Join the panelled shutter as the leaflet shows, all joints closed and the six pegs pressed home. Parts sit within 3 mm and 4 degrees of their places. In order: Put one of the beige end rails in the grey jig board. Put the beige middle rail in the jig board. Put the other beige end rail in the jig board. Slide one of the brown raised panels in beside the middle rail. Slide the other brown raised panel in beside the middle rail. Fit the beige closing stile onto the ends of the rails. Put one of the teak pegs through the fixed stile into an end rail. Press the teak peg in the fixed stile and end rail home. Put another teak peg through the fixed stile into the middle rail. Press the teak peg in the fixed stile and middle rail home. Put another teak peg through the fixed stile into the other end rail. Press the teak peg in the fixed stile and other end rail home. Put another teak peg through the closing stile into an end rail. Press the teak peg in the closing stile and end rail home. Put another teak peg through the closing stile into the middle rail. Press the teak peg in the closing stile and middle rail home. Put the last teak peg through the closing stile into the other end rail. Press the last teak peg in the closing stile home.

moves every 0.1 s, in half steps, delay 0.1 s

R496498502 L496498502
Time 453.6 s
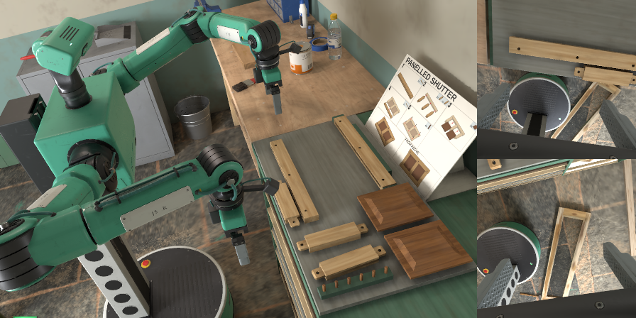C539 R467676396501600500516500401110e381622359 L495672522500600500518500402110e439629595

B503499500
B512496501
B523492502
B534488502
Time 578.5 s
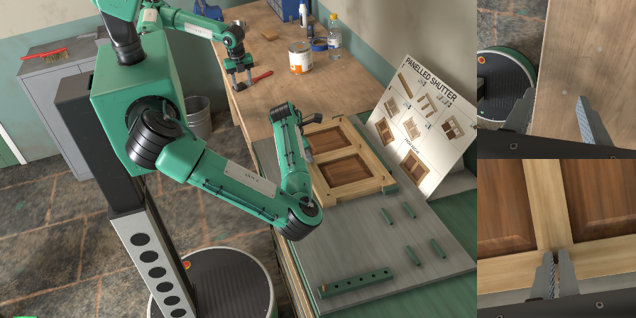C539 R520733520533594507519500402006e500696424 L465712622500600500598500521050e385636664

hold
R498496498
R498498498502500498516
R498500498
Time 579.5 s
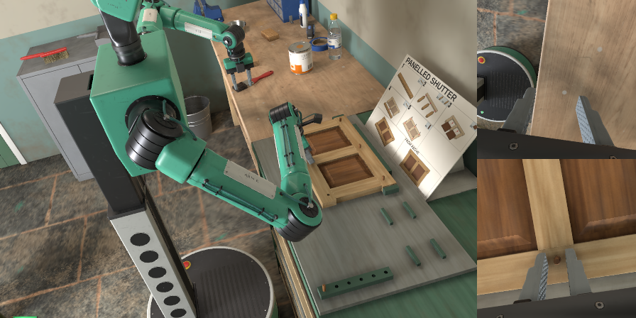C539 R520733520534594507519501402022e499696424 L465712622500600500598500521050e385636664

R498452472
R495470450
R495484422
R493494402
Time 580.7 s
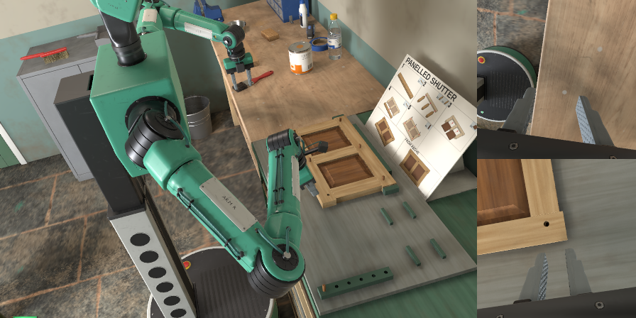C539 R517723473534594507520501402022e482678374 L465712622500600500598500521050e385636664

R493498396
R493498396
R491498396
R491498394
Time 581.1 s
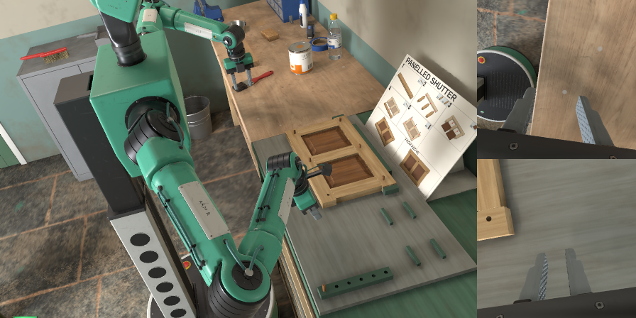C539 R515723447534594507520501402022e466662356 L465712622500600500598500521050e385636664

R493498394
R493498394
R491498396
R491498398
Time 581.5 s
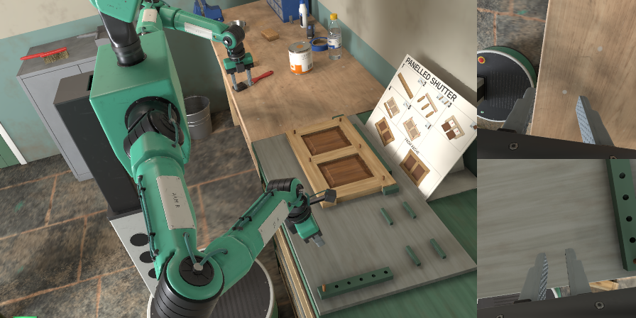C539 R513723424534594507519501402022e449640345 L465712622500600500598500521050e385636664

R493500400
R493504408e456442499
R493518434
R498530460
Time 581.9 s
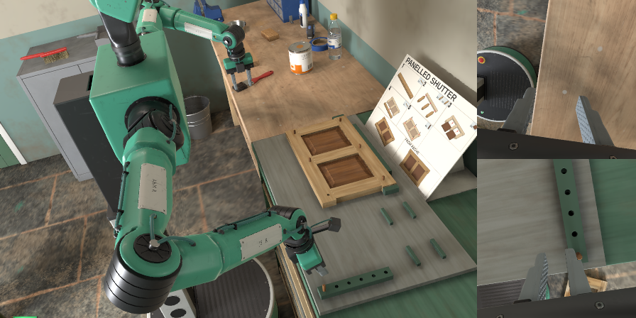C539 R512724402534594507520501402022e437623344 L465712622500600500598500521050e385636664

R500540482
R500542496
R498526500
R498506500
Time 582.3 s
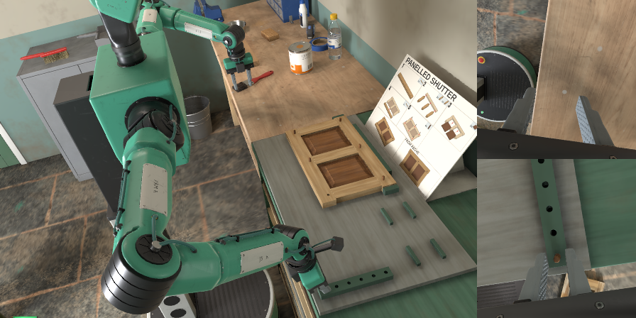C539 R512732397534594507520501402022e438624343 L465712622500600500598500521050e386636664

hold
hold
hold
hold
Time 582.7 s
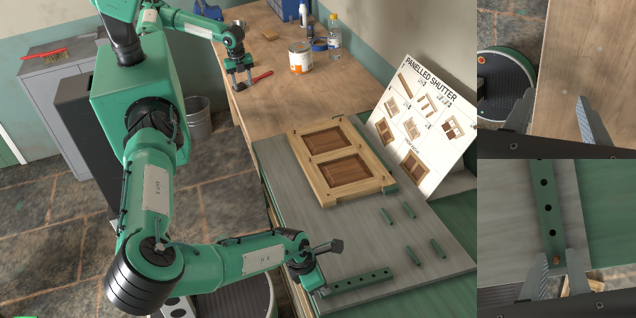C539 R512733397534594507519501402022e438625343 L465712622500600500598500521050e385636664

hold
R500498502
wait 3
R498500500500500500478
hold
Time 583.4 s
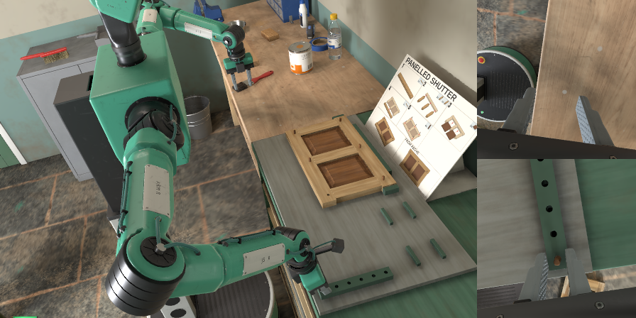C539 R512733397534594507519501402022e438625343 L465712622500600500598500521050e385636664

hold
hold
R498490498
R498474498
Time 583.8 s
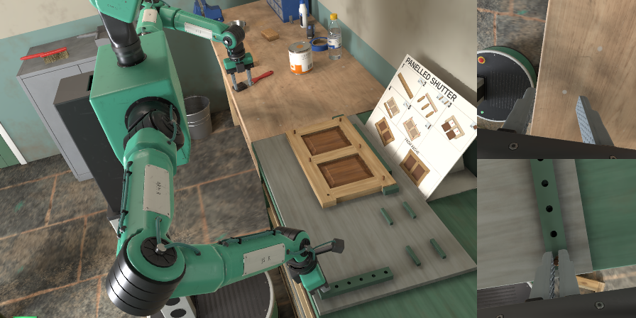C539 R512733397534594507519501402006e438625343 L465712622500600500598500521050e385636664

R498460500
R498452504498500500500
R500454520
R506460542
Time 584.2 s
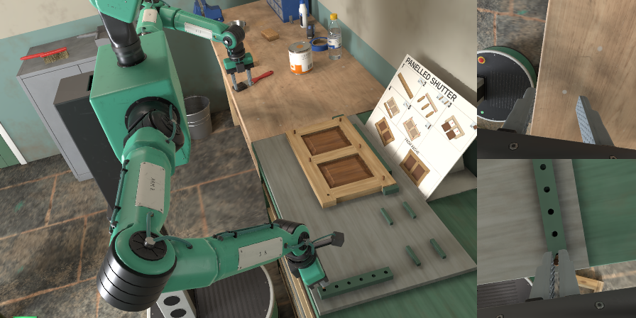C539 R512726397534594507519500402006e435621344 L465712622500600500598500521050e385636664

R513474564
R517488586
R517498598
R517502604
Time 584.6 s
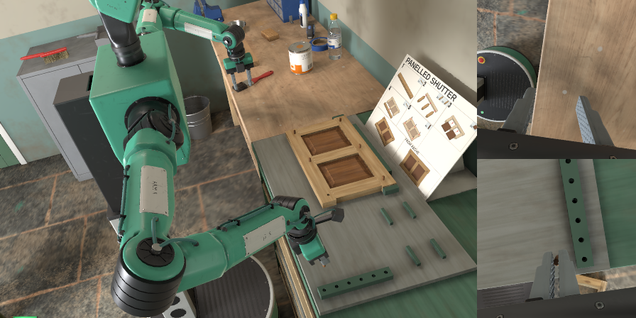C539 R515720410533594507520500402006e441629344 L465712622500600500598500521050e386636664

R517502602
R517502602
R517502602e585594551
R519502602
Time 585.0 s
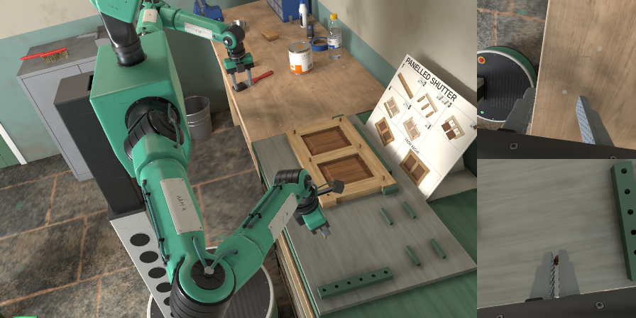C539 R519721433533594507520500402006e457651349 L465712622500600500598500521050e385636664

R517502602
R517502602
R517502600
R517502600
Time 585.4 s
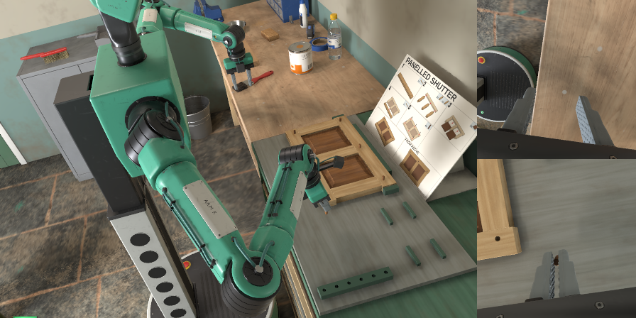C539 R523721452533594507519500402006e475669364 L465712622500600500598500521050e385636664

R515500592e563544583
R511500574
R507500546
R502500516
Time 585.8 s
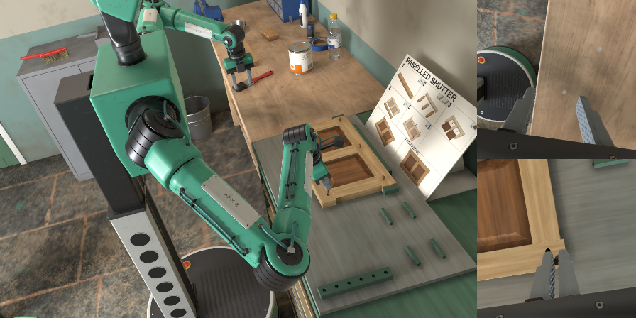C539 R528722475533594506519500402006e488680381 L465712622500600500598500521050e385636664

R500498500
hold
hold
hold
